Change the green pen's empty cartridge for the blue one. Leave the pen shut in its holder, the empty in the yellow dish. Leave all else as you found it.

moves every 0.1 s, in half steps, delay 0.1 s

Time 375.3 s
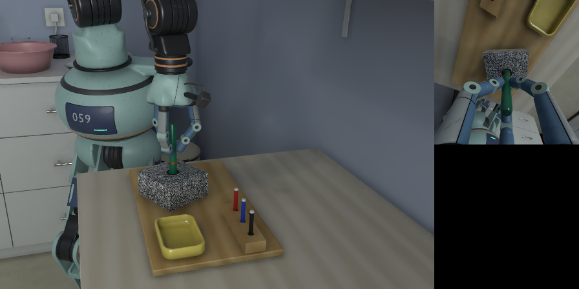C522 R479580448500600499406500467010t500487646i511506646m489506646e446458500

R500504500502384501500
R500504500500386500500
R500504500500386500500
R499504502500384500500
R499504502500386500500
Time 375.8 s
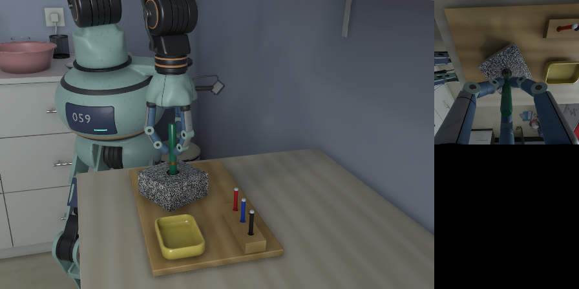C522 R479580447500600500483500401010t500487646i511506646m489506646e446458500

R500504500500386500500
R500504500502386501500
R500504500502386501500
R500504500500384500500
R499504502500384500500
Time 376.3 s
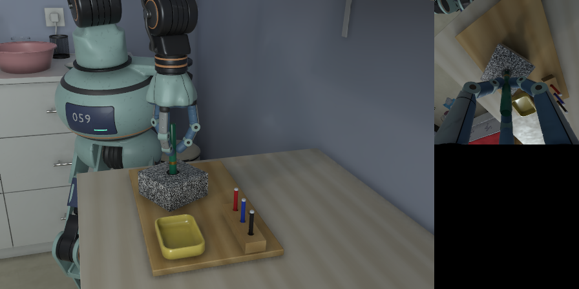C522 R479580447500600500578500438010t500487646i511506646m489506646e446458500

R499504502500386500500
R500504500500386500500
R500504500500384500500
R500504500500386500500
R500504500500386500500
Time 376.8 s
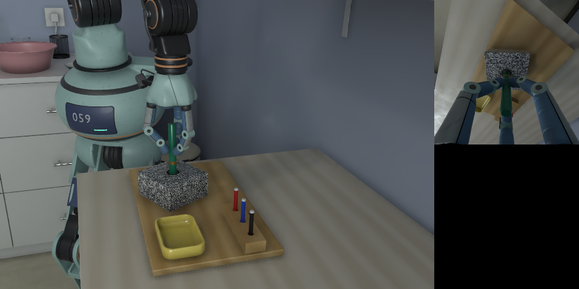C522 R479580447500600500592500539010t500487646i511506646m489506646e446458500

R500504500500386500500
R500504500500386500500
R500504500500386500500i491493494m510495495
R500504500500392500500
R500504500500432500500
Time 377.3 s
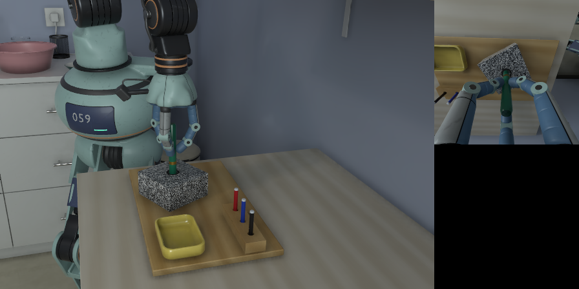C522 R479580447500600500511500599010t500487646i511506646m489506646e446458500

R500504500500476500500
R500504500500494500500
hold
hold
hold
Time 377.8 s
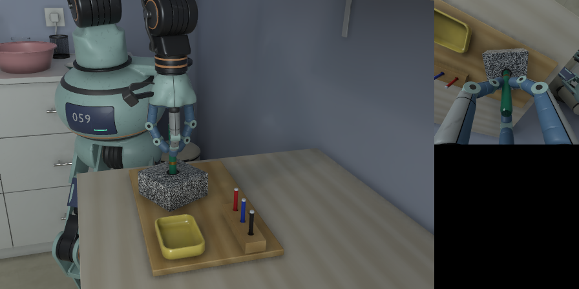C522 R479580447500600500480500598010t500487646i511506646m489506646e446458500

R500502500t500507497i493495497m508497497
Rt500502499i498498499m503499499
Rt500499500i501500500m499500500
Rt500497500i503501500m497501500
R500502500500506500500t500495500i504502500m496502500
R500502500500546500500t500491500i508505500m492505500
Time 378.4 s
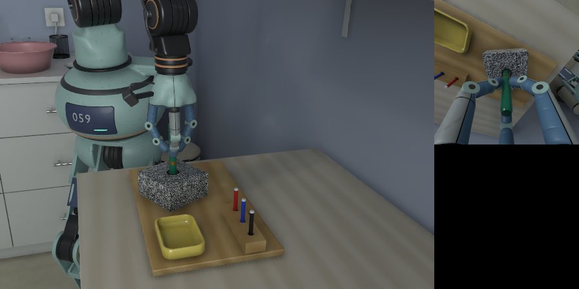C522 R479580447500600500480500598013t500485647i513507646m487507646e446458500

R500500500500590500500t500494500i506504500m494504500
R500498500500608500500
R500498500500612500500
R500498500500614500500
R500498500500612500500
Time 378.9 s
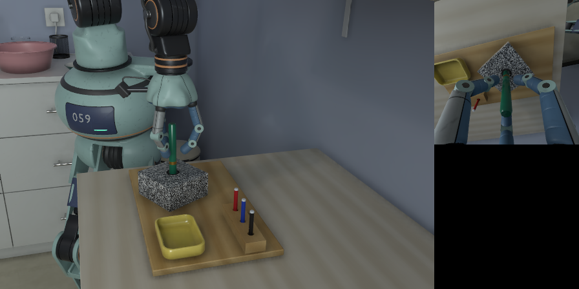C522 R479580447500600500554500584029t500477646i520511646m481511646e446458500

R500498500500612500500
R500500500500612500500
R500500500502612501500
R500500500502612501500
R500498500500614500500
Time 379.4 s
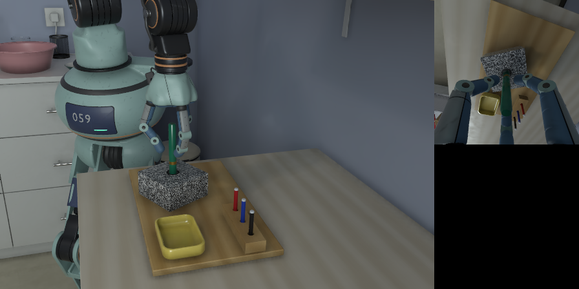C522 R479580447500600500600500494029t500477646i520511646m480511646e446458500

R500498500500612500500
R500498500500612500500
R500500500500612500500
R500500500500614500500
R500498500500614500500
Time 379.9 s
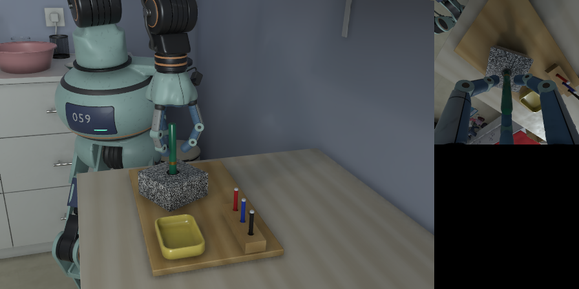C522 R479579447500600500543500410029t500477646i520511646m480511646e445458500

R500498500500612500500
R500498500500612500500
R500500500500612500500
R500500500500612500500
R499498502500612500500
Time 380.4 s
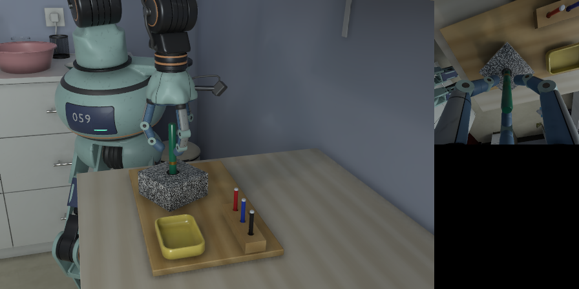C522 R479579447500600500441500419029t500477646i520511646m480511646e445458500

R500498500500612500500
R500498500500614500500
R500500500500614500500
R500498500500614500500
R500498500500606500500
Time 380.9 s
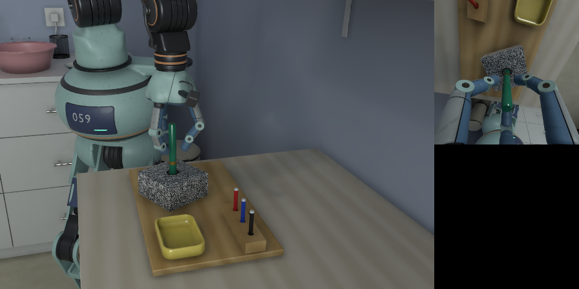C522 R479579447500600500401500512029t500477646i520511646m480511646e445457500

R500500500500564500500
R500500500500522500500
hold
hold
hold
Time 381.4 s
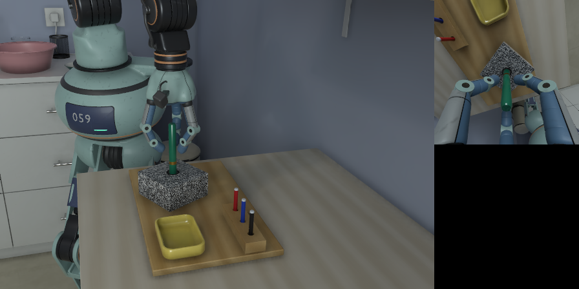C522 R479578447500600500419501559029t500477646i520511646m480511646e445457501

R500510500
R500522500
R500532500
R499536502
R499532502
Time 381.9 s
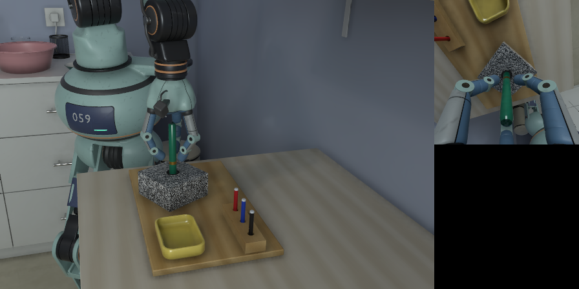C522 R479583447500600500419500559029t500477646i520511646m480511646e446459499

R500524500t500505500i497498500m504498500
R500514500
R500506500t500505500i497498500m504498500
R500502500t500505500i496498500m504497500
R500502500t500505500m504497500
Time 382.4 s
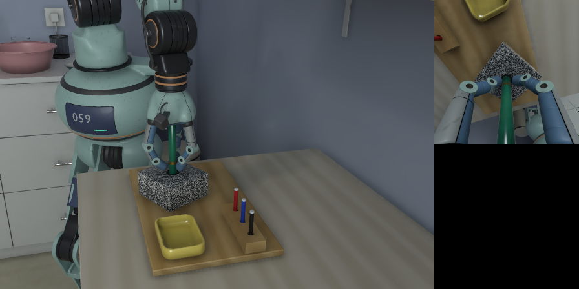C522 R479588448500600500419501559021t500483647i517509646m484509647e447462497

R500504500t500505500i496498500m504497500
Rt500505500i496498500m505498500
R500502500t500499500m505498500
R499504502t500502498i498499499m503499498
Rt500506497i495497497m506496496
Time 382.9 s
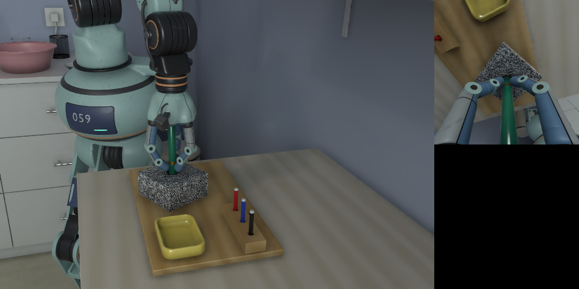C522 R480589448501600500419501559012t500486647i514507647m489507647e448463496

R498506499t500510496i491495495m509494494
Ri490495494m510494494
R500506500t500509496i490495495
hold
hold
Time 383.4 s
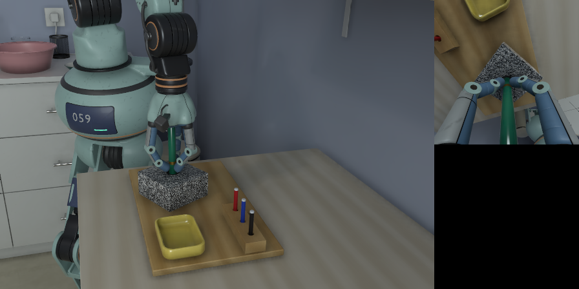C522 R480589447501600500419501559010t500488646i513507646m489506646e448463496

R497504501502488501500
R497504501502478501500
R498506499499474502500
R500504500499474502500
R499504502500482500500i492493495
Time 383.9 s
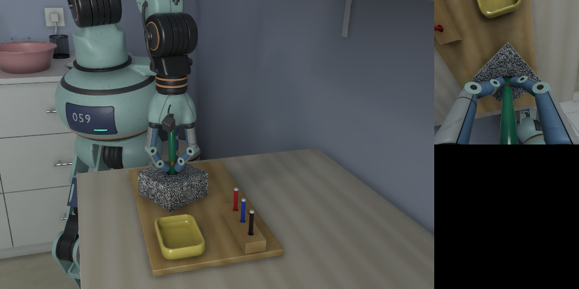C522 R480589447500600500411500546010t500488646i512508646m489506646e448463496

hold
hold
R498504499502488501500
R498504499502476501500
R498504499500472500500
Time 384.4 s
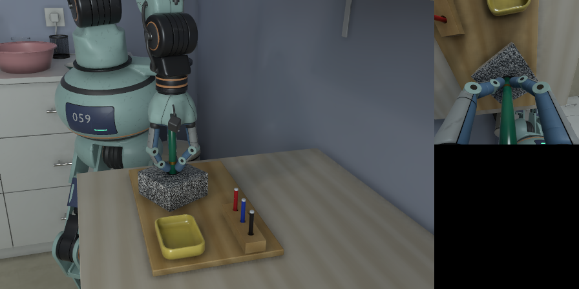C522 R480589447500600500406500535010t500488646i512507645m489505646e448463496

R500504500500474500500
R500504500500484500500
hold
hold
Rt500511495i490491494m513494494
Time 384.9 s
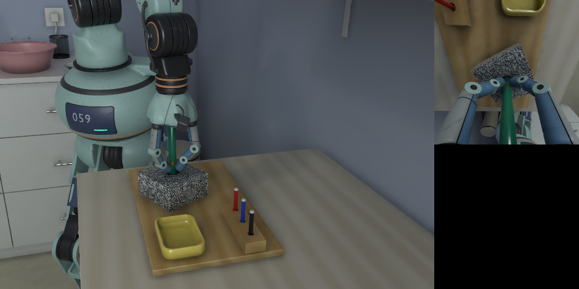C522 R480589447500600500402500521010t500488646i512507645m489505646e448463496

R498502499t500510495i490492494m512494494
Rt500503498i497497498m504498498
R500502500500498500500t500499500i501501500m499500500
Rt500497500i503502500m497502500
R500500500t500495500i504503500m496503500
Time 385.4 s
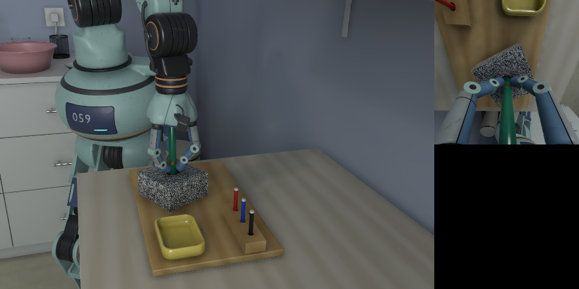C522 R480589448500600500402500521013t500486646i513508646m488506646e448463496

R500492500500504500500t500490500i508505501m492505500
R500478500500510500500t500492500i505503501m494504500
R500458500500520500500t500496500
R500440500500528500500
R500428500500532500500
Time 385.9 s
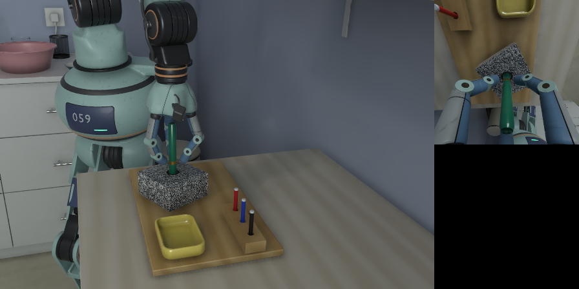C522 R479582448500600500405500531029t500477646i520512646m480511646e447460498

R500424500500536500500
R501426498502534501500
R501434498502530501500
R501452498500522500500
R500472500500514500500t500505500i496497500m504498500
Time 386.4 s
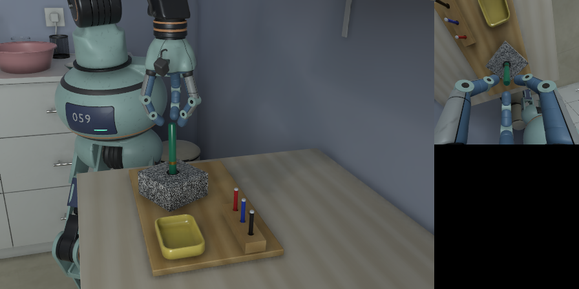C522 R479563447500600500419500558030t500477646i520512646m480511646e442452506

R500486500
Rt500505500i496497500
Rt500505500i496497500m504498500
Rt500505500i496498500m504498500
Rt500505500i496498500m504498500
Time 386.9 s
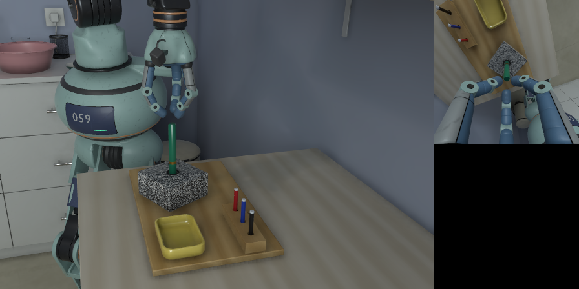C522 R479561447500600500421500562017t500484647i515508647m485508646e441450508

Rt500505500i495498500m504498500
Rt500505500i496497500m504498500
Rt500505500i495497500m504498500
Rt500505500i495497500m504498500
Rt500505500i495497500m504498500
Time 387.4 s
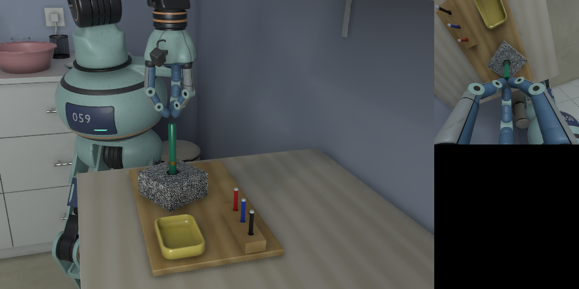C522 R479561447500600500421500562003t500492647i508505647m491505647e441450508

Rm504498500
Rt500502499i498498498
Rt500506497i493495496m506496497
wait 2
R500508500
R500514500
